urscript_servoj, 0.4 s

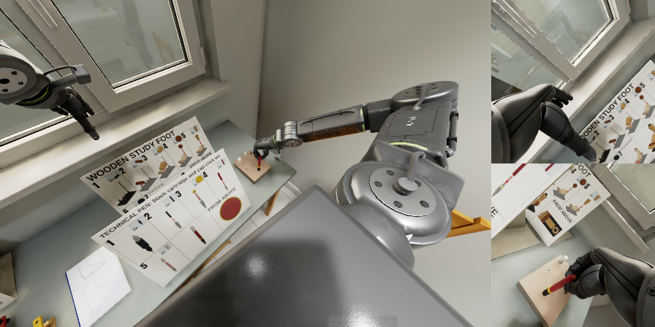R joints 85 84 -123 115 49 -21 31, 417 -347 138, 0 0 -100, 92 39 0, 3, tips 12 32 104, 20 51 106, 6 45 105, -8 34 53, -18 33 48. L joints 123 29 -112 100 82 -68 73, 563 75 442, 0 0 -100, -100 0 0, 81, tips 13 10 103, 18 -89 104, 3 -90 105, -11 -90 102, -24 -88 86. Torso joints 786. Base. Head -36 55. Camera 111 -44 705, 46 -34 -82, -59 -81 0
servoj([1.4771, 1.4740, -2.1406, 1.9997, 0.8637, -0.3674, 0.5374]) # right
rq_move(245) # right
set_thumb([0.012, 0.032, 0.104]) # right
set_index([0.020, 0.051, 0.106]) # right
set_middle([0.006, 0.045, 0.105]) # right
set_ring([-0.008, 0.034, 0.053]) # right
set_little([-0.018, 0.033, 0.048]) # right
servoj([2.1450, 0.5108, -1.9476, 1.7521, 1.4254, -1.1795, 1.2822]) # left
rq_move(0) # left
set_thumb([0.013, 0.010, 0.103]) # left
set_index([0.018, -0.089, 0.104]) # left
set_middle([0.003, -0.090, 0.105]) # left
set_ring([-0.011, -0.090, 0.102]) # left
set_little([-0.024, -0.088, 0.086]) # left
set_torso([0.786])
set_base([0.000, 0.000, 0.0000])
set_head([-0.6304, 0.9646])

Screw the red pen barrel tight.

servoj([1.3205, 1.4290, -2.0130, 2.1071, 0.3719, -0.7226, 1.3870]) # right
rq_move(255) # right
set_thumb([0.015, 0.049, 0.098]) # right
set_index([0.018, 0.040, 0.102]) # right
set_middle([0.004, 0.039, 0.102]) # right
set_ring([-0.008, 0.034, 0.050]) # right
set_little([-0.017, 0.033, 0.045]) # right
servoj([2.1430, 0.5079, -1.9477, 1.7464, 1.4264, -1.1789, 1.2794]) # left
set_base([0.000, 0.000, 0.0001])
